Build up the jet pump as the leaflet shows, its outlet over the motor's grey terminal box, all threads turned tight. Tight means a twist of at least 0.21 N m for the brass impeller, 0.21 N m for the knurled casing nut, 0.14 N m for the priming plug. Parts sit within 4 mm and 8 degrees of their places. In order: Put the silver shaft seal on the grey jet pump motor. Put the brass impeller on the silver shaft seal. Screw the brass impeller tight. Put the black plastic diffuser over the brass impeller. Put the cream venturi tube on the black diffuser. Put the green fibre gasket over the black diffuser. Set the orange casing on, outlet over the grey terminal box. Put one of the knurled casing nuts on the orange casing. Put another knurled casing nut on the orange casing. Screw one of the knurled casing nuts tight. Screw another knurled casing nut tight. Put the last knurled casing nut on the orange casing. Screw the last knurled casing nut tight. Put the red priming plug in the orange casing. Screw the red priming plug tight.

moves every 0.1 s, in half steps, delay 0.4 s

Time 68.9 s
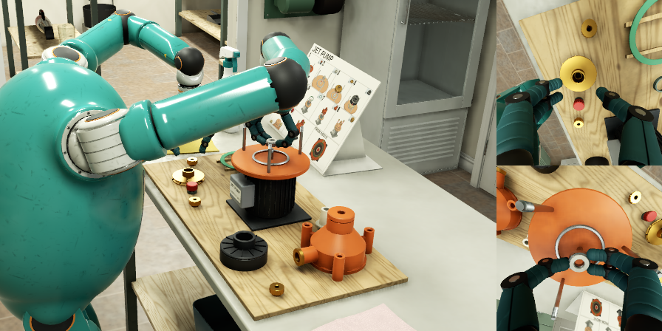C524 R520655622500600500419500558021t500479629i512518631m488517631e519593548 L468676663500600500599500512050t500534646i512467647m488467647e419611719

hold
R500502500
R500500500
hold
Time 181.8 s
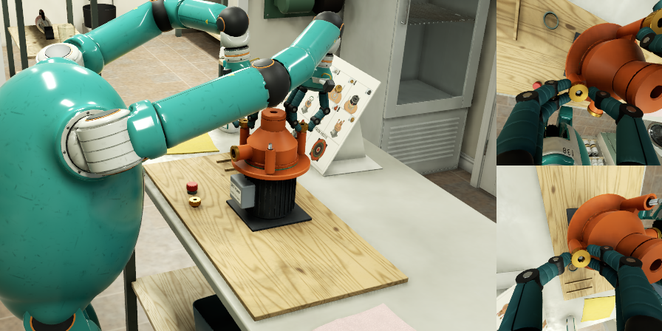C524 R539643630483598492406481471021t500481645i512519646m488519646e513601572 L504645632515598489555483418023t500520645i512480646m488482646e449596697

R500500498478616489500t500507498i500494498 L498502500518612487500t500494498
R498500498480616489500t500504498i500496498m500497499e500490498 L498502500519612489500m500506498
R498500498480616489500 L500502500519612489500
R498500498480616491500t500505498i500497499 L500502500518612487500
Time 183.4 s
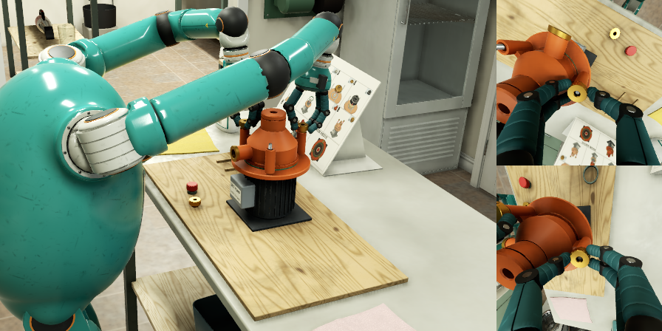C524 R539643630483598492590519539022t500480645i512518646m488519646e512596570 L503645633515598489428519567021t500519645i512481647m488482647e451606698

L498500498500502500500t500498499i500502499m500502499
Lt500501500i500499500m500499500
L498500500500504500500t500503500i500498500m500498500
L500500500500500500500t500504500i500497500m500497500
L500500500496478503500t500504500i500496500m500496500
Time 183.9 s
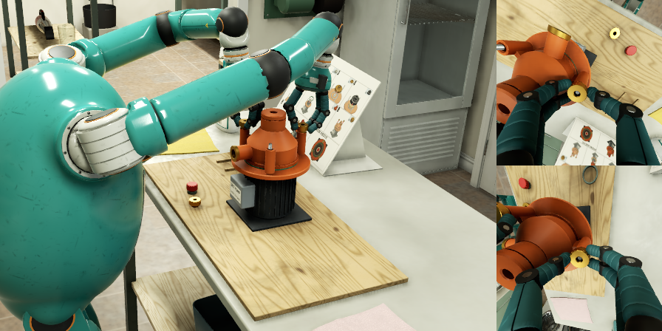C524 R539643630483598492590519539021t500480645i512518646m488519646e512596570 L503645633515598489428519567021t500519645i512481646m488482647e451606698

L500500498493450505500t500504501i500496500m500494500
L500500500489420508500
L500500500485400510500m500498500
L500500498483390511500t500501500e494484501
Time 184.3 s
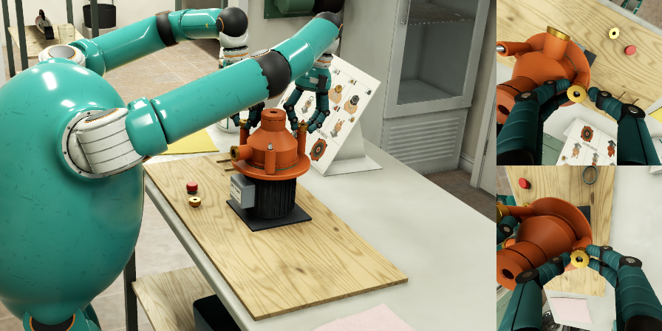C524 R539643630483598492590519539021t500480645i512518646m488519646e512596570 L503645633515598489428519566027t500522645i512478647m488479647e451606698

L500500498481390511500t500501500
L500498498481388511500
L500500498482388513500
L502498498484390513500
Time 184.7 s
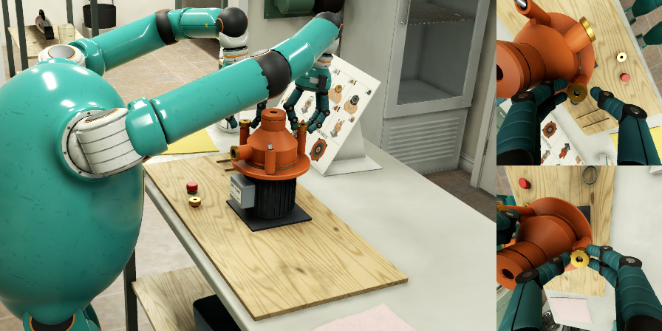C524 R539643630483598492590519539021t500480645i512518646m488519646e512596570 L503645633515598489402516510034t500525646i512475647m488474647e451605698

L502500500484390513500
L502500500481388511500e494482499
L502500500481388511500
L502498500483388511500
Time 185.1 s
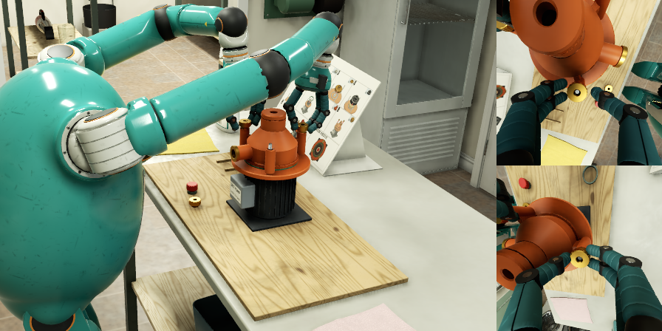C524 R539643630483598492590519539021t500480645i512518646m488519646e512596570 L503645632515598489426504433035t500526646i512474647m488474647e450602698

L502500500484388513500
L502500502482390513500
L502500502481390511500
L502500502483388511500e494480499
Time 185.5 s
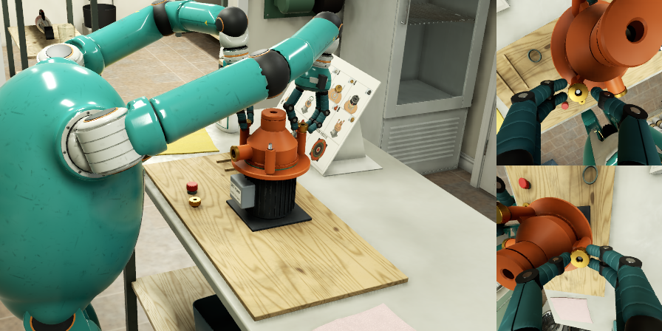C524 R539643630483598492590519539021t500480645i512518646m488519646e512596570 L503645632516598489500489401035t500526646i512474647m488474647e449598698

L500500502482388513500
L500500502482388513500
L500498502482388513500
L500498502484388513500
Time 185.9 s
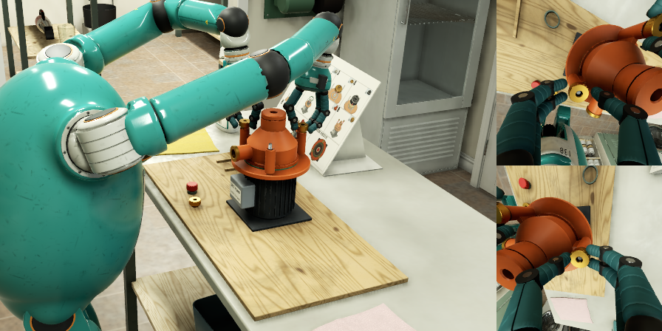C524 R539643630483598492590519539021t500480645i512518646m488519646e512596570 L504645632516598489573481435035t500526646i512474647m488474647e449596698

L500500502484390513500
L500500502481390511500e491478497
L498500502483392511500
L498500500485412510500
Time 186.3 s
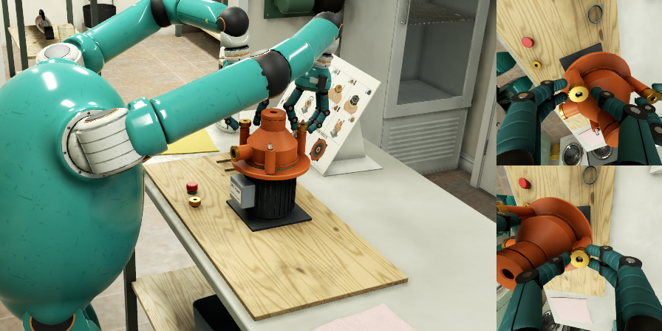C524 R539643630483598492590519539021t500480645i512518646m488519646e512596570 L504645633515598489598486512035t500526646i512474647m488474647e448593697

L500500500489436508500
L500500502494466503500
L500500500498488500500
hold
